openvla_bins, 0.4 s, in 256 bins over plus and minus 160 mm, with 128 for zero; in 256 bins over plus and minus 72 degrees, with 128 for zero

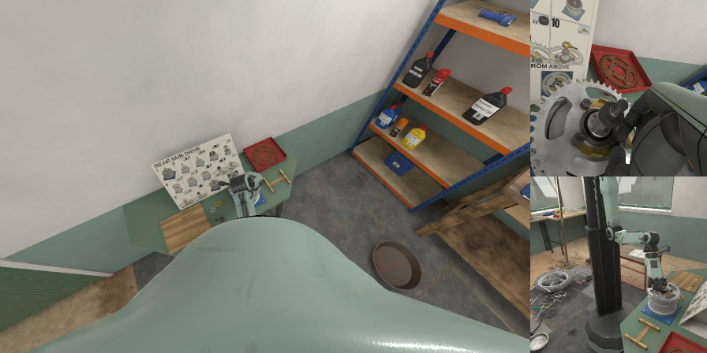R -75 70 961, -3 59 80, 34 -75 56, 0, tips 22 41 129, 25 68 131, 8 53 85, -13 49 75. Base. Head -3 58. Camera 992, 0 -53 -85

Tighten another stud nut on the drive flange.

128 129 127 128 146 156 1 127 130 127 128 127 127 128 128 126 128 128 127 128 128 128 128 128
